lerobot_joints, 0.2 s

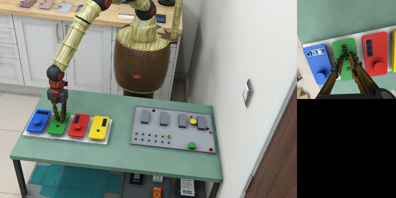R joints 28 47 29 62 0 42 -24, 654 -331 56, 0 0 -100, 7 100 0, 21. Torso joints 300. Base. Camera 1852 208 1220, -78 -6 -62, -14 99 9
{"j1.pos": 27.9, "j2.pos": 47.4, "j3.pos": 28.7, "j4.pos": 61.7, "j5.pos": 0.0, "j6.pos": 41.7, "j7.pos": -23.8, "grip.pos": 16, "t1.pos": 299.6, "forward.pos": 0.0, "left.pos": 0.0, "turn_left.pos": 0.0}

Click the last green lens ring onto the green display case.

{"j1.pos": 27.3, "j2.pos": 44.6, "j3.pos": 28.9, "j4.pos": 63.6, "j5.pos": 0.0, "j6.pos": 42.4, "j7.pos": -23.1, "grip.pos": 38, "t1.pos": 299.7, "forward.pos": 0.1, "left.pos": 0.0, "turn_left.pos": 0.0}
